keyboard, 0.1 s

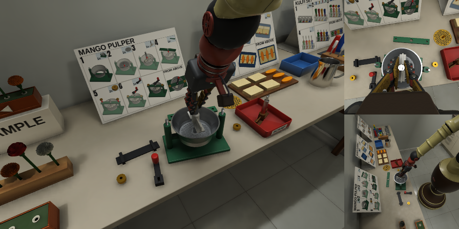R 43 333 423, -15 90 41, 94 0 33, 14. Base. Camera 506, -5 65 75, 100 7 0

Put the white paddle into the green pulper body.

> f2 x6
